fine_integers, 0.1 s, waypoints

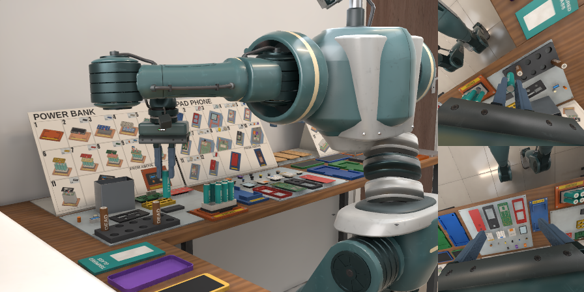R 347 -140 217, 0 0 -100, 0 100 0, 110. L 336 300 136, 0 0 -100, 71 70 0, 17. Base. Camera -625 949 402, 75 -64 -17, -65 -76 -2
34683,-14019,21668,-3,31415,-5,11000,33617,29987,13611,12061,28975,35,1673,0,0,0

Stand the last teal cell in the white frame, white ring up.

34627,-13989,21667,-3,31416,4,11000,33209,25740,12512,12075,28985,29,0,-42,-97,-5
